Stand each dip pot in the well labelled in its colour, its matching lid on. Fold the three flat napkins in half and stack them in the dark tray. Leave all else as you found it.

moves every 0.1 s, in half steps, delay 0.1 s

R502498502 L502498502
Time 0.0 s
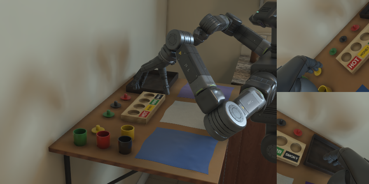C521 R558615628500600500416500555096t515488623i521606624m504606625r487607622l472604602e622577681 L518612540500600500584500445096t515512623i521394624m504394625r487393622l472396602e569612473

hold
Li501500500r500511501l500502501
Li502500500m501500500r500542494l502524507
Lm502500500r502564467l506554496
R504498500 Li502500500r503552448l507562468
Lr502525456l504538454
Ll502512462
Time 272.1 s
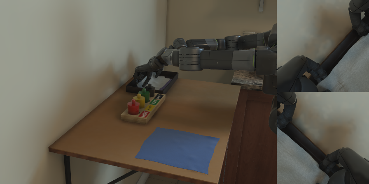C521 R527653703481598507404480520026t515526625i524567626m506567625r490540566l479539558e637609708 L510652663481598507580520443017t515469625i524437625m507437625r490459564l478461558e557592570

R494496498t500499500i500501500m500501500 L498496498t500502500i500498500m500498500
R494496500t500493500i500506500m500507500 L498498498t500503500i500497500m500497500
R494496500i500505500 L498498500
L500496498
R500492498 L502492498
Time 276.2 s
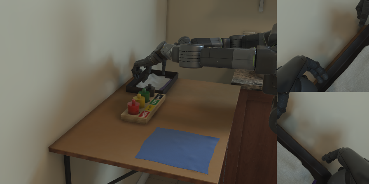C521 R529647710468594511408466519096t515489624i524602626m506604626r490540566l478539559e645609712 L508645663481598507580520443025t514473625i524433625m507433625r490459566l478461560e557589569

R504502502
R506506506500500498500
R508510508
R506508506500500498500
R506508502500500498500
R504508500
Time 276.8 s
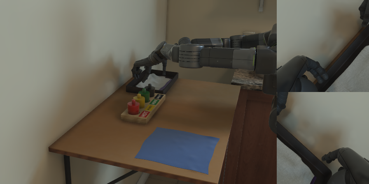C521 R530649712469594511407467519096t515489624i524602626m506604626r490540566l478539559e646609712 L508645663481598507580520443025t514473625i524433625m507433625r490459566l478461560e557589569

R502508498
R502506498
R502506496
R502506498
hold
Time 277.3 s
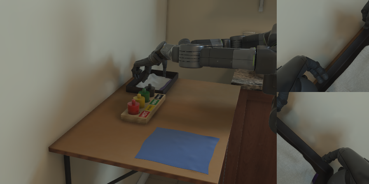C521 R530651712469595511407468519096t515490624i524602626m506604626r490540566l478539559e646610712 L508645663481598507580520443025t514473625i524433625m507433625r490459566l478461560e557589569

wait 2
R502502498
R502500498
R504498498
R508498496
R510498495 L502496498
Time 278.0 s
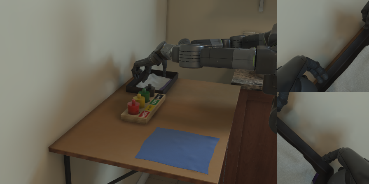C521 R531651712470595511407468519096t515490624i524602626m506604626r490540566l478539559e646610712 L508645663481598507580520443025t514473625i524433625m507433625r490459566l478461560e557589569

R512498493
R510498493
R510500493
R510500493
R510500495
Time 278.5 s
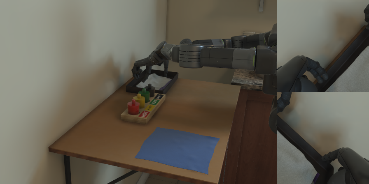C521 R533651711469595511407468519096t515490624i524602626m506604626r490540566l478539559e648610713 L509645663481598507580520443025t514473625i524433625m507433625r490459566l478461560e557589569

Rt501498499
hold
hold
hold
hold
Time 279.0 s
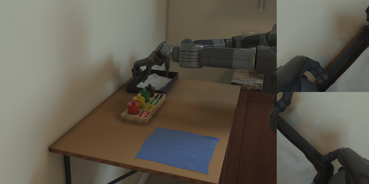C521 R534651711470595511407468519096t515490623i524602626m506604626r490540566l478539559e649610714 L509645663481598507580520443025t514473625i524433625m507433625r490459566l478461560e557589569

R502494496
R502492498t501498499
R500490502
R498492506t500500501
R498498504t499501501
R500502500
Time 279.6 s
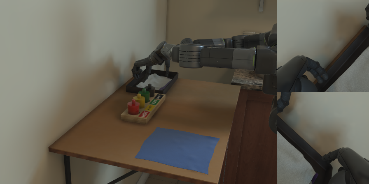C521 R533650712469595511407468519096t516489623i524602626m506604626r490540566l478539559e649609714 L509645663481598507580520443025t514473625i524433625m507433625r490459566l478461560e557589569

R500504498
R500502498
R504500496
R508500496
R510500495
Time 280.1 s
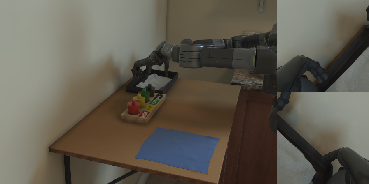C521 R534651712469595511407468519096t515490624i524602626m506604626r490540566l478539559e649610714 L509645663481598507580520443025t514473625i524433625m507433625r490459566l478461560e557589569

R508500496
R508500494
R508500494
Rt501498499
hold
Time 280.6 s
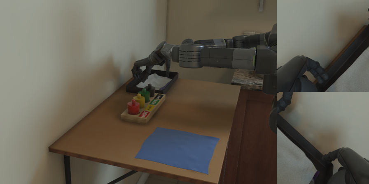C521 R535651711469595511407468519096t514491624i524602626m506604626r490540566l478539559e650610714 L509645663481598507580520443025t514473625i524433625m507433625r490459566l478461560e557589569

R504500498t501497499
hold
hold
R500494498
R498490498t501498499
R492488498
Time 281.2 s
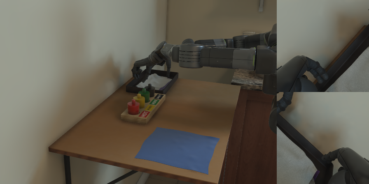C521 R535650711470595511407468519096t515489623i524602626m506604626r490540566l478539559e650610714 L509645663481598507580520443025t514473625i524433625m507433625r490459566l478461560e557589569

R488492499t500501500
R490498499
R496502496t499501501
R500502498
R502502498
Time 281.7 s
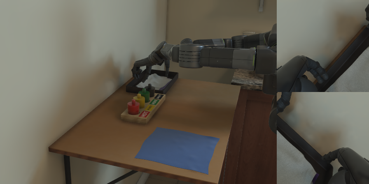C521 R533650711469595511407468519096t515489623i524602626m506604626r490540566l478539559e649610714 L508645663481598507580520443025t514473625i524433625m507433625r490459566l478461560e557589569

R504500496
R506500494
R508498496
R510498495t501500500
R510498495
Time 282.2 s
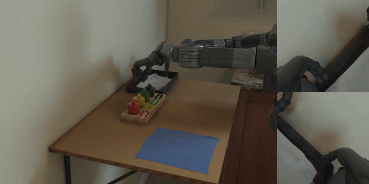C521 R534651711469595511407468519096t515490624i524602626m506604626r490540566l478539559e650610714 L508645663481598507580520443025t514473625i524433625m507433625r490459566l478461560e557589569

R508498496t501499500
R506498496
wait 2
Rt500499500
hold
R502498498
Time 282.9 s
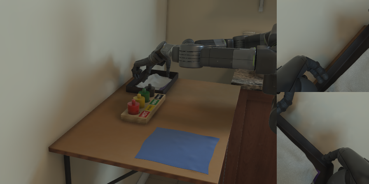C521 R535651711470595511407468519096t515490624i524602626m506604626r490540566l478539559e651610714 L509645663481598507580520443025t514473625i524433625m507433625r490459566l478461560e557589569

R506498496
R508498496
R508498494
R508498494t500498499
R508498494
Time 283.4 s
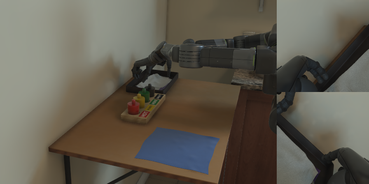C521 R537651710470595511407468519096t515490624i524602626m506604626r490540566l478539559e652610715 L509645663481598507580520443025t514473625i524433625m507433625r490459566l478461560e557589569

R508498494
R508498494
R508498494
R508498496t501499500
R510498495
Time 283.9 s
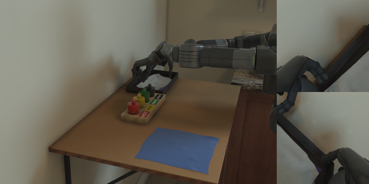C521 R538651709470595511407468519096t515489623i524602626m506604626r490540566l478539559e653610715 L509645663481598507580520443025t514473625i524433625m507433625r490459566l478461560e557589569

R510498493
Rt500500499
R504498496
Rt500501499
Rt502502500
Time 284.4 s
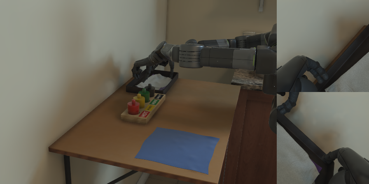C521 R540651709469595511407468519096t515489622i524602626m506604626r490540566l478539559e654610715 L509645663481598507580520443025t514473625i524433625m507433625r490459566l478461560e557589569

Rt501504501
hold
Rt500503501
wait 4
Rt499501500
hold
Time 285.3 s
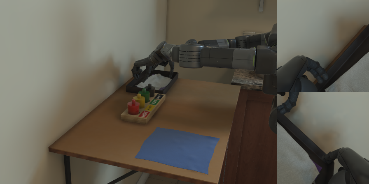C521 R540651709469595511407468519094t515494623i524602626m506604626r490540566l478539559e654610715 L509645663481598507580520443025t514473625i524433625m507433625r490459566l478461560e557589569

Rt499499500
Rt499496500
hold
Rt500496500
hold
Rt500498499
hold
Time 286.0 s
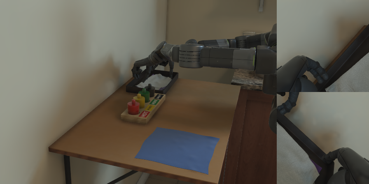C521 R540651709469595511407468519096t515490624i524602626m506604626r490540566l478539559e654610715 L509645663481598507580520443025t514473625i524433625m507433625r490459566l478461560e557589569

hold
R502492498
R498488498
R490486503
R482490505t500501501
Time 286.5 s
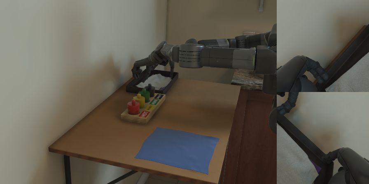C521 R539650709470595511407468519096t515489623i524602626m506604626r490540566l478539559e654610715 L509645663481598507580520443025t514473625i524433625m507433625r490459566l478461560e557589569

R480496507
R484500503
R492504500
R496504498
R500504498
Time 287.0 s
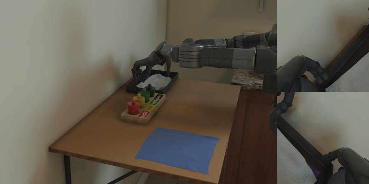C521 R536650710469595511407468519096t515490624i524602626m506604626r490540566l478539559e651610714 L509645663481598507580520443025t514473625i524433625m507433625r490459566l478461560e557589569

R502502496
R506500496
R508500494
R508500494
R508498492t501499500
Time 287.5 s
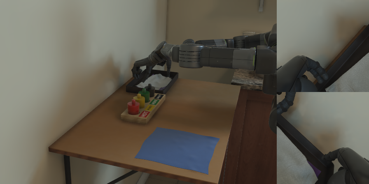C521 R536651710469595511407468519096t514491624i524602626m506604626r490540566l478539559e651610714 L508645663481598507580520443025t514473625i524433625m507433625r490459566l478461560e557589569

R508498494
R508498492
R508498492t501498499
R508498492
R508498494
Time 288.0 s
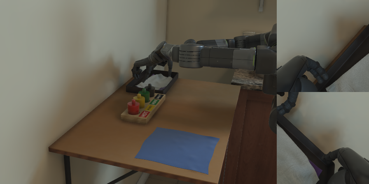C521 R538651708470595511407468519096t515490623i524602626m506604626r490540566l478539559e653610715 L509645663481598507580520443025t514473625i524433625m507433625r490459566l478461560e557589569

R508498494t501498500
R508498492
R508500494
hold
hold
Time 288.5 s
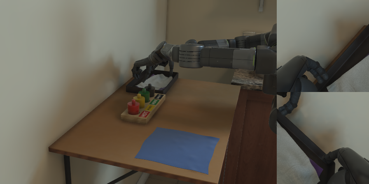C521 R539651708469595511407468519096t516490624i524602626m506604626r490540566l478539559e654610715 L509645663481598507580520443025t514473625i524433625m507433625r490459566l478461560e557589569

Rt500499499
hold
hold
R500490496 L502492498t501501500i500499500m500499500
R500480496 L502486498t501502500i500498500m500498500
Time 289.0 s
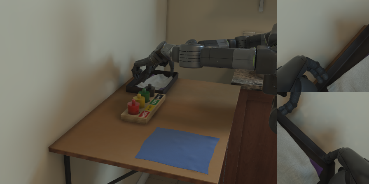C521 R540651708470595511407468519096t516489623i524602626m506604626r490540566l478539559e654610715 L509645663481598507580520443026t515473625i524433625m507433625r490459566l478461560e557589569

R500468496 L502480498t500504500i500496500m500496500
R502464498t499501501 L500478496t500502500i500498500m500498500e500484502
R502462498 L502476496t500505500i500496500m500496500
R500462496500500498500 L504474494t500502500i500499500m500498500
R499456488498500496500 L509468489500500498500t500507500i500493500m500493500
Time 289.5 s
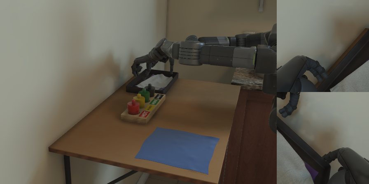C521 R540644708470595511407468519096t515489623i524602626m506604626r490540566l478539559e654607716 L509641663481598507580520443035t515478625i524428625m507428625r490459566l478461560e557586569

R497446482496500492500 L515456485500500496500t500502500i500498500m500499500
R497440474493500488500 L525446477502500494500t500507500i500494500m500494500
R496434466491500486500 L534442470502500492500t500502500i500499500m499499500
R500440456493500484500 L538446460499500490500t500507500i500494500m500493500
R503448444493500484500 L541454450499500490500t500501500i500499500m500499500e489462449
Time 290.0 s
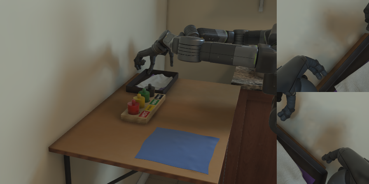C521 R539630701479598506405478521096t515490624i524602626m506604626r490540566l478539559e648600716 L515629658486599508581516443047t515484625i524422625m506422625r490459566l478461560e555579561

R510466431495500486500 L541470438497500490500t500506500i500494500m500494500e489468441
R516480421495500488500 L540482428498500492500t500502500i500498500m500499500
R521494413497498490500 L542498420496500492500t500507500i500493500m500493500
R521496413498500492500 L540500420496500494500t500502500i500498500m500499500
R523502411498500492500 L538504420496500494500t500506500i500494500m500494500
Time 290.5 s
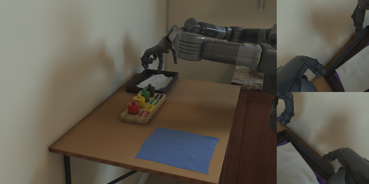C521 R543626683488599503403487521096t515490624i524602626m506604626r490540566l478539559e641598713 L525626642491599506582510443061t515491625i524415626m507415625r490459566l478461560e552575545

R523502411498500492500 L538504420496500494500t500502500i500498500m500498500
R523502413498500492500 L538504420496500494500t500508500i500493500m500492500
R523502413498500492500 L538504420496500494500t500503500i500497500m500497500e504496428
R523502415500500492500e461506474 L538504422496500494500t500508500i500493500m500493500e508494429
R522502419500500492500 L534504426t500503500i500497500m500497500e511496435
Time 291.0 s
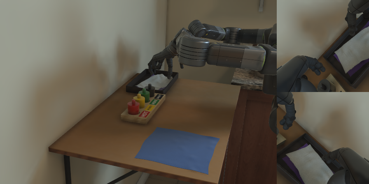C521 R549627663494600501403494521096t515490624i524602626m506604626r490540566l478539559e634598708 L534627623496600503582505443074t515497625i524409626m507409626r490459566l478461560e553574528

R518502431500500492500 L531504438498500496500t500508500i500492500m500492500e509502445
R517500443498500494500 L525502449498502496500t501503500i500496500m500496500e511500451
R512498459 L520500463498502496500t501508499i500492499m500492499
R510502471 L515502473t500507499i500496500m500493500
R505496486 L509498487498500498500t500506499
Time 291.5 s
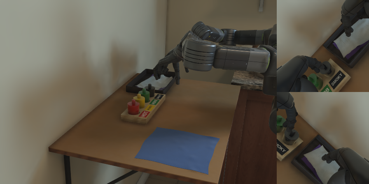C521 R552628650498600500402498522096t515490624i524602626m506604626r490540566l478539559e627599704 L539628611498600502582502442094t515508624i524398625m507399625r490459566l478461560e555574517

R504498496500500498500 Li500498500
hold
R502498500
hold
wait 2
R504498502
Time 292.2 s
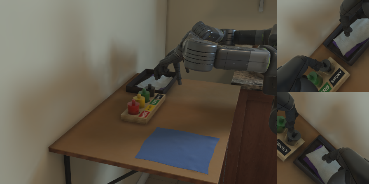C521 R552628649499600500402499522096t515490624i524602625m506604626r490540566l478539559e627599703 L540628611499600501582501442096t515510624i524396625m507396626r490459566l478461560e555574517

L504498502
hold
hold
hold
hold
B499504500
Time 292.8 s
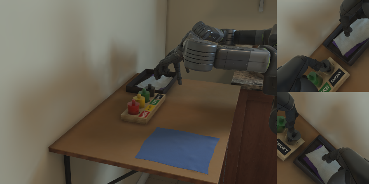C521 R553628649499600500402499521096t515490624i524602625m506604626r490540566l478539559e627599703 L540628611499600501582501442096t515510624i524396625m507396626r490459566l478461560e555574517

B496512500
B493521500
B490529501
L499496488 B488537501
B485545501
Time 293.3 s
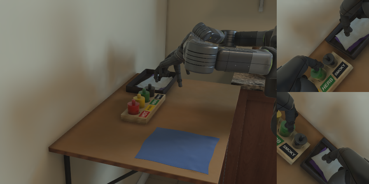C521 R552628637499600500402499521096t515490624i524602625m506604626r490540566l478539559e625599691 L539628599499600501582501442096t515510624i524396625m507396626r490459566l478461560e554574504

B483551500
B481556501
L502498498 B480560501
B479564501
B478567501
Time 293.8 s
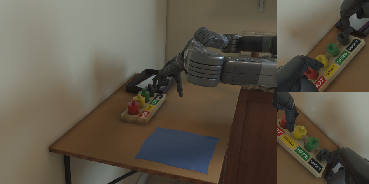C521 R549628606499600500402499521096t515490624i524602626m506604626r490540566l478539559e622599660 L536628568499600501582501443096t515510624i524396625m507396626r490459566l478461560e551574473

B477567501
B477567502
B478566501
B480562501
B480559501
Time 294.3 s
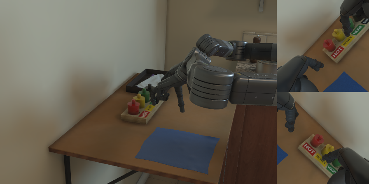C521 R545628569499600500402499521096t515490624i524602625m506604626r490540566l478539559e619599624 L532628530499600501582502443096t515510624i524396625m507396626r490459566l478461560e548574437

B482554501
B484548501
B486543501
B488536501
B491528500
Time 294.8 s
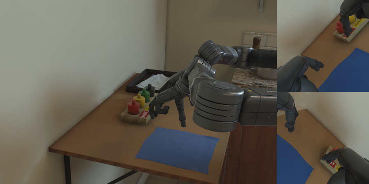C521 R542628543499600500402499520096t515490624i524602625m506604626r490540566l478539559e616599598 L530628504499600501582502443096t515510624i524396625m507396626r490459566l478461560e546574411

B493519500
B496510500
hold
hold
hold
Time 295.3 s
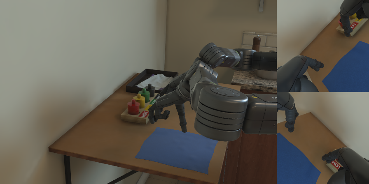C521 R542628538499600500402499520096t515490624i524602625m506604626r490540566l478539559e616599593 L530628499499600501582501443096t515510624i524396625m507396626r490459566l478461560e546574406

hold
hold
hold
hold
hold
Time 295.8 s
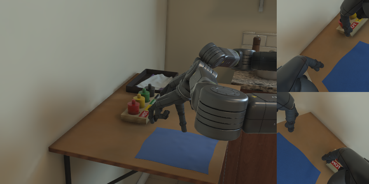C521 R542628538499600500402499520096t515490624i524602626m506604626r490540566l478539559e616599593 L530628499499600501582502443096t515510624i524396625m507396626r490459566l478461560e546574405

hold
R502508502 L502508502
R504522500 L502522500
R506538502 L500538502
R506550502 L500550502
